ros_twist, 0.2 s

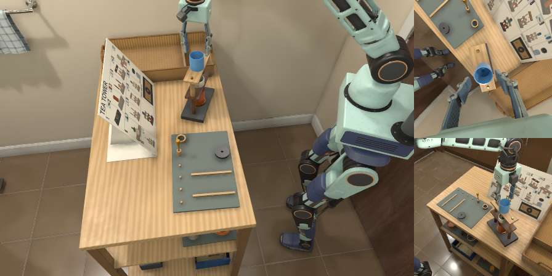R 638 -27 301, 0 0 -100, 100 6 0, 68. Base. Camera 308 851 969, 19 -58 -79, -95 -31 0

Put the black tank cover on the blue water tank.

twist: {linear: {x: -0.041, y: 0.051, z: 0.095}, angular: {x: 0.00, y: 0.00, z: 0.00}}
gripper: {position: 0.068}
cmd_vel: {linear: {x: 0.000, y: 0.000}, angular: {z: 0.00}}
